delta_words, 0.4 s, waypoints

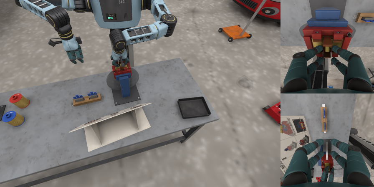R -335 507 564, 0 100 0, -26 0 97, 18, tips 19 -17 131, 19 17 131, -19 17 131, -19 -17 131. L -122 599 637, -8 95 30, -96 0 -27, 21, tips 19 19 131, 19 -19 131, -19 -19 131, -19 19 131. Base. Camera 883, 1 83 56, 100 -1 0

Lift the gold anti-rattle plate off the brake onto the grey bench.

R right 0 close 1t500500499i500500500m500500500r500500500 L right 0 close 10t500494500i500505500m500507500r500494500 B500500500
